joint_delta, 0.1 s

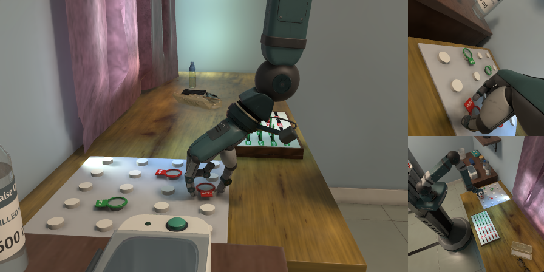R joints -37 59 117 -34 -18, 450 302 25, 16 -11 -98, 63 78 1, 22, tips 15 21 124, 15 73 125, 6 43 74. Torso joints 714. Base. Camera 85 833 354, 54 -77 -33, -82 -58 0

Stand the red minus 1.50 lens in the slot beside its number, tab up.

R489512522432345501t500500500m500500500
